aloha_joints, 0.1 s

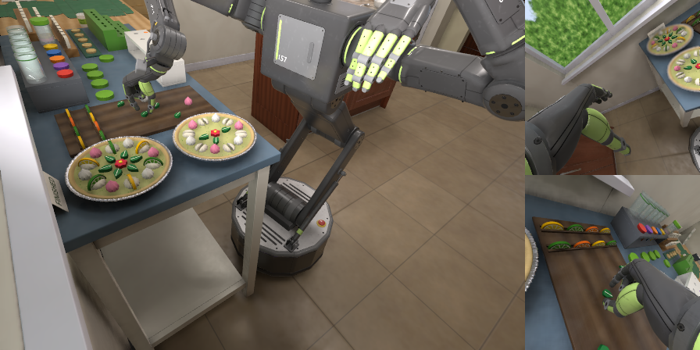R joints 115 34 -123 108 76 -92 132, 489 -230 899, 0 -1 -100, 47 -88 1, 14, tips 15 26 124, 15 67 125, 6 43 74, -10 40 66, -21 39 59. L joints 113 77 -51 128 104 -112 53, 297 308 1145, 0 0 -100, -100 0 0, 96, tips 15 12 123, 21 -106 124, 4 -106 125, -13 -107 122, -28 -104 102. Torso joints 338. Base. Camera 809 503 1339, -57 -47 -68, -69 72 8
[1.971, 1.337, -0.888, 2.228, 1.807, -1.954, 0.918, 1.00, 0.015, 0.012, 0.123, 0.021, -0.106, 0.124, 0.004, -0.106, 0.125, -0.013, -0.107, 0.122, -0.028, -0.104, 0.102, 2.004, 0.590, -2.139, 1.878, 1.330, -1.609, 2.305, 0.14, 0.015, 0.026, 0.124, 0.015, 0.067, 0.125, 0.006, 0.043, 0.074, -0.010, 0.040, 0.066, -0.021, 0.039, 0.059, 0.338, 0.000, 0.000, 0.000]

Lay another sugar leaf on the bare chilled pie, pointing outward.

[1.971, 1.337, -0.888, 2.228, 1.807, -1.954, 0.918, 1.00, 0.015, 0.012, 0.123, 0.021, -0.106, 0.124, 0.004, -0.106, 0.125, -0.013, -0.107, 0.122, -0.028, -0.104, 0.102, 1.981, 0.587, -2.147, 1.878, 1.309, -1.597, 2.322, 0.08, 0.015, 0.031, 0.124, 0.015, 0.063, 0.125, 0.006, 0.043, 0.073, -0.010, 0.040, 0.065, -0.021, 0.039, 0.059, 0.338, 0.000, 0.000, 0.000]
